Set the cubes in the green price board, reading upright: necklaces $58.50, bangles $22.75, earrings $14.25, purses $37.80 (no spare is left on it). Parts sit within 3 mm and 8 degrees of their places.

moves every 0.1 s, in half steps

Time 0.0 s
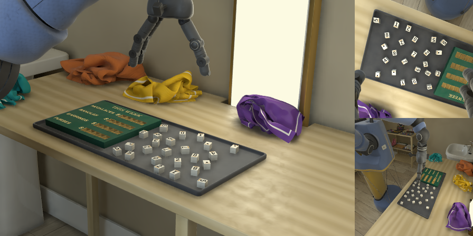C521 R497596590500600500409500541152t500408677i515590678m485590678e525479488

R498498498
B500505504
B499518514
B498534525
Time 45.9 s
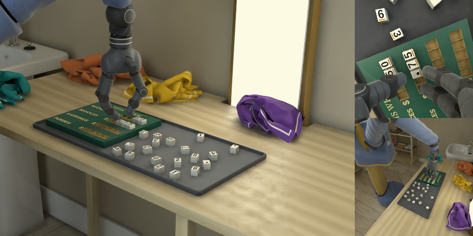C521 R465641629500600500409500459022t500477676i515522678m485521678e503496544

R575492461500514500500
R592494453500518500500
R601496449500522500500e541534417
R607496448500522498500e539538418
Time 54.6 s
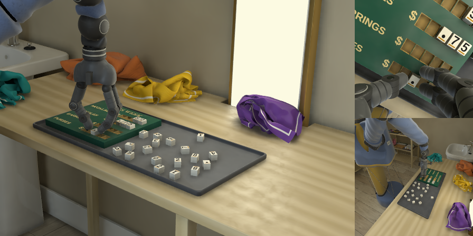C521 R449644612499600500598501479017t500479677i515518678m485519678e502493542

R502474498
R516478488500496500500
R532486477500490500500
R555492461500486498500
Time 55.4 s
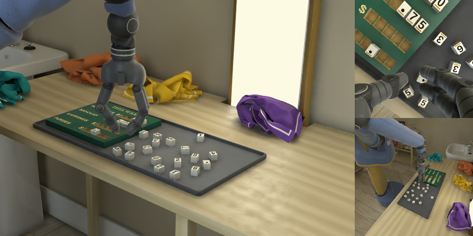C521 R468640600499600500600501496017t500479677i515519678m485519678e513499513

R569512452499480496500
R551512464499484496500
R537508473500490498500
R519502485
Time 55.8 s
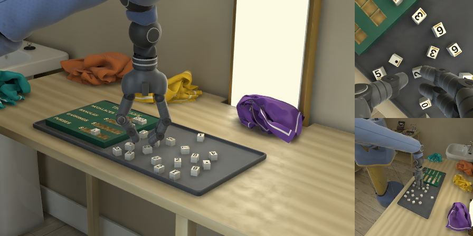C521 R483644590499600501600501510017t500479677i515519678m485519678e517507499

hold
R498498498
hold
Rt500496500i500505500m500504500
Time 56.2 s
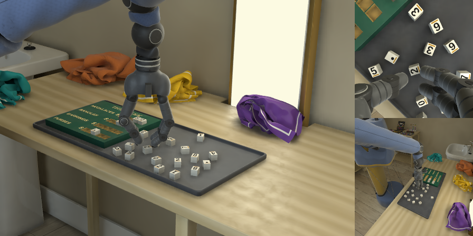C521 R484644590499600501599501510017t500479677i515519678m485519678e517507499

R498500500498500498500
R498502500i500504500
R496504501500498498500
R498506498500498498500
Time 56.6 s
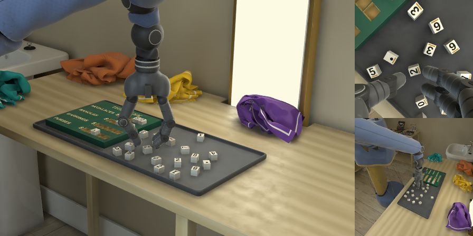C521 R484645590500600499599500510025t500475677i515523678m485523678e517506501

R498512498
R498516500
R498514500
R498508498
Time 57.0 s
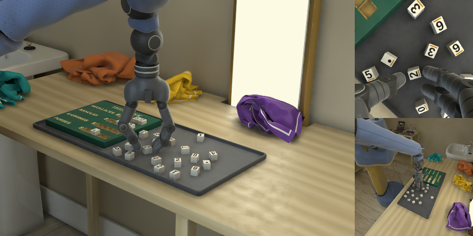C521 R484648590501600499599499511025t500475677i515524678m485523678e517507504

hold
hold
R498498498
hold
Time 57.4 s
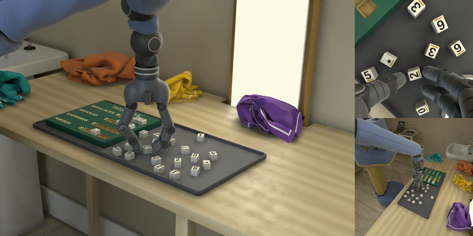C521 R484649590501600499599499511025t500475677i515524678m485523678e517507504

Rt500504500i500496500m500496500
Rt500505500i500495500
Rt500505500m500496500
Rt500505500i500495500m500495500
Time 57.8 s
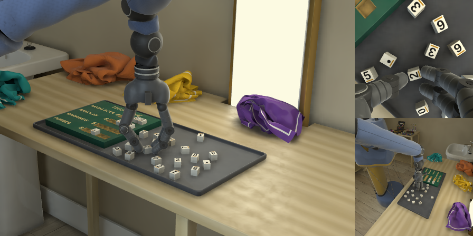C521 R484649590501600499599499511019t500479677i515520678m485520678e517507504

Rt500504500i500495500
Rt500501500i500499500m500501500
Rt500502499i500499499m500500499
hold
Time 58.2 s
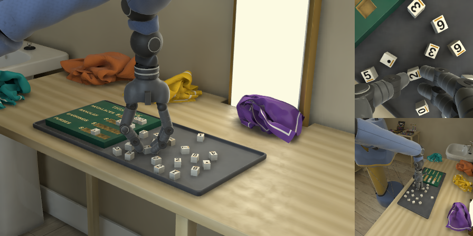C521 R484649590501600499599499511014t500481677i515518678m485518678e517507504

R498496498t500504499i500496499m500498500
R498492498
R498488498
R498480498t500502499
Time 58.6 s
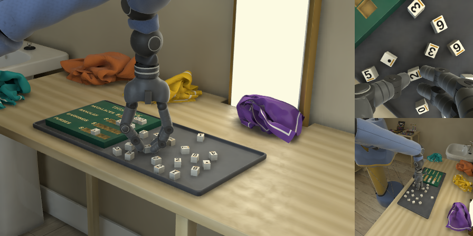C521 R484649590501600499599499511012t500483677i515519679m485516678e517507503

R496472501500504500500
R492468510500518500500
R486468521500536500500
R478474531500558500500
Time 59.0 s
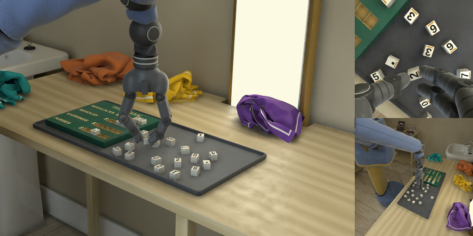C521 R483643591500600499600500501012t500482677i515518679m485516678e516504504

R474482541500576500500
R473490545500584500500
R472494547502588500500e498504548
R471496545502588500500e498508548
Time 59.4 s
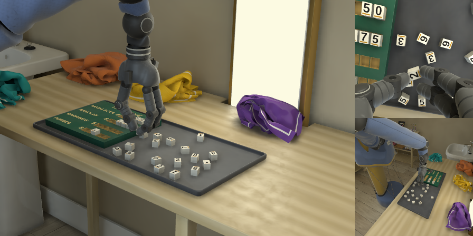C521 R477640602500600499581499441012t500482677i515518679m485516678e513501515

R471496545502588500500e498506546
R471496545502586500500
R471496545502588500500
R471496545500588502500
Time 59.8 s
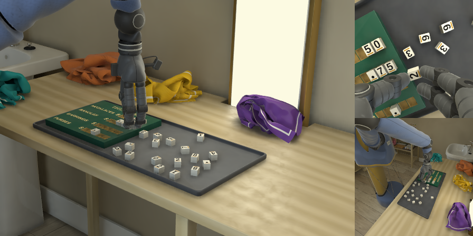C521 R471640612500600499527499404012t500482677i515518679m485516678e511500526

R469496546502586502500
R471498545502588500500
R471498545500588500500e494512546
R470498548502588500500e494516546
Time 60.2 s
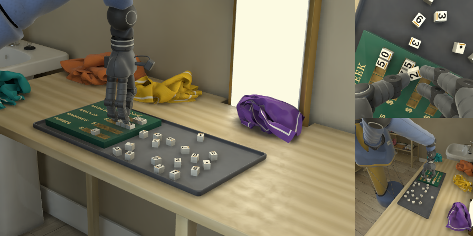C521 R465640622500600499462499407012t500482677i515518679m485516678e508500537

R471500545502584500500e493514544
R474500539500578500500e493514543
R479502533500566500500
R483502524502550500500
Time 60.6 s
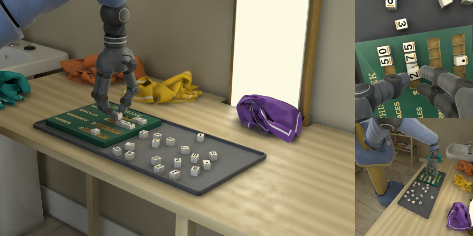C521 R460641631500600499418500443012t500482677i515518679m485516678e506502547

R487500515502530500500
R493498506502514500500
hold
hold
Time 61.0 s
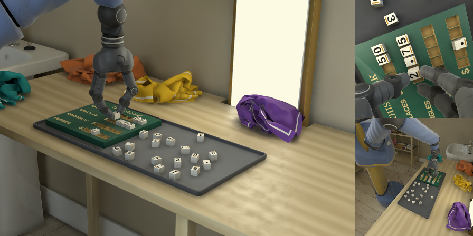C521 R459642633500600500410500456012t500482677i515518679m485516678e505502549

hold
R498502498500498502500
R498506498
R500510498500498500500
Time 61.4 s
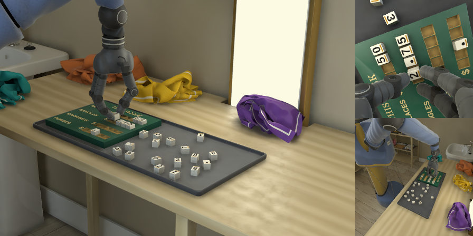C521 R459643633499600500411499455012t500482677i515518679m485516678e506503549

R498510498
R498510498
R498506498
R498502498
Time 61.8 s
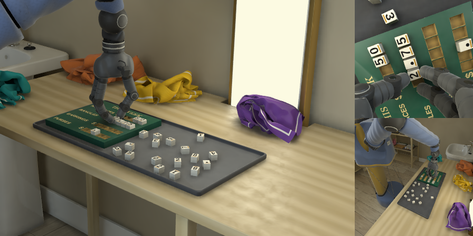C521 R459645633499600500411500454012t500482677i515518679m485516678e506504550

hold
hold
Rt500502500i500497499
Rt500501500i500499500
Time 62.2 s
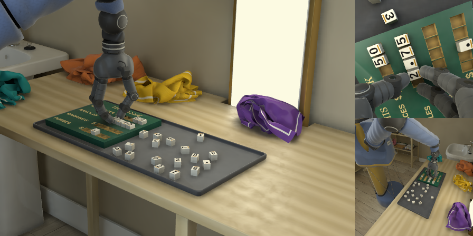C521 R459645633499600500411500454012t500482677i515518679m485516678e506504550

Rt500499500i500501500m500501500
Rt500498500i500502500m500503500
Rt500496500i500504500m500504500
Rm500504500
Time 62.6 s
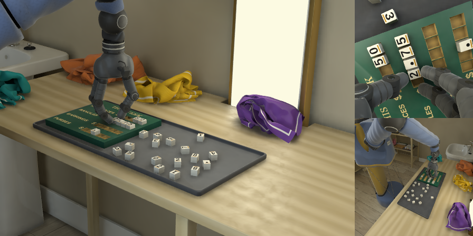C521 R459645633499600500411500454018t500479677i515521679m485519678e506504550

Rt500497500i500502500
Rm500502500
hold
R498492498
R498486498i500499499
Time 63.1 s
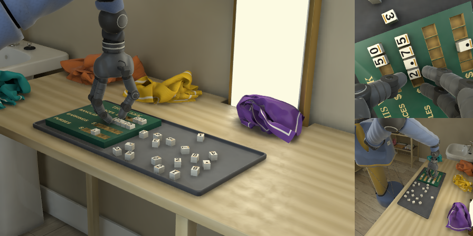C521 R459645633499600500411500454022t500477677i515522679m485521678e506504550

R498478498
R502474498
R513478487
R529486473
